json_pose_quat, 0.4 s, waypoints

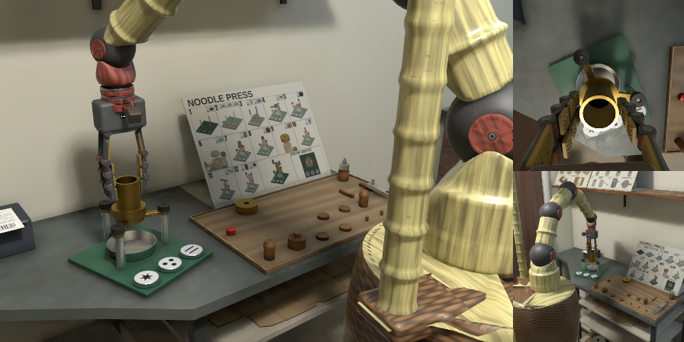R 577 397 966, 0 -1 -100, 19 -98 1, 55. Base. Camera -429 566 1372, 85 -39 -35, -41 -91 1
{"arm": {"position": [0.577, 0.397, 0.966], "rotation": [0.004, 0.995, 0.095, -0.001], "gripper": 0.055}, "base": [0.000, 0.000, 0.000]}

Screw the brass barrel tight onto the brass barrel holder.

{"arm": {"position": [0.575, 0.398, 0.968], "rotation": [0.002, 0.995, 0.097, 0.000]}, "base": [0.001, 0.000, 0.000]}
